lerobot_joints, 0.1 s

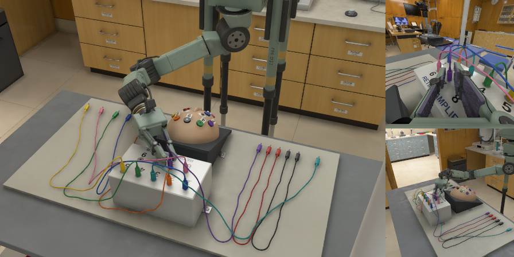R joints 58 70 -67 95 -80 41 -31, 905 33 152, 65 73 -22, 75 -66 4, 18. Torso joints 618. Base. Camera 1649 409 896, -73 -30 -62, -37 93 -2
{"j1.pos": 58.3, "j2.pos": 69.6, "j3.pos": -66.8, "j4.pos": 94.8, "j5.pos": -79.6, "j6.pos": 41.1, "j7.pos": -31.1, "grip.pos": 15, "t1.pos": 618.4, "forward.pos": 0.0, "left.pos": 0.0, "turn_left.pos": 0.0}

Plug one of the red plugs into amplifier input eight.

{"j1.pos": 59.2, "j2.pos": 69.5, "j3.pos": -66.6, "j4.pos": 95.5, "j5.pos": -79.2, "j6.pos": 41.6, "j7.pos": -31.1, "grip.pos": 15, "t1.pos": 618.5, "forward.pos": 0.0, "left.pos": -0.1, "turn_left.pos": 0.0}
